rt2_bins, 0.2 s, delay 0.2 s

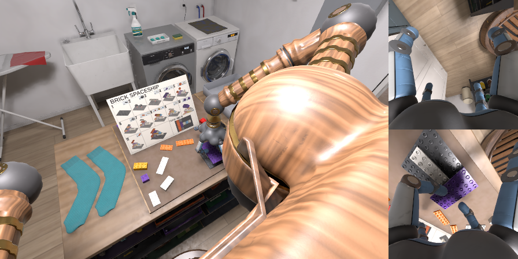R 356 -517 934, -4 -2 -100, 31 95 -3, 44, tips 0 -32 163, 144 0 159, 0 32 163, -145 0 158. L 554 475 1067, 0 0 -100, 0 -100 0, 195, tips 0 110 179, 110 0 179, 0 -110 179, -110 0 179. Base. Head -50 48. Camera 87 -63 1669, 43 -50 -75, -76 -65 0

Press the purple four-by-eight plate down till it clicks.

0 128 129 130 128 126 127 210 128 129 128 128 128 128 128 126 128 128 128 128 128 128 128 128 128 128 0 128 128 128 128 128 128 128 128 128 128 128 128 128 128 128 128 128
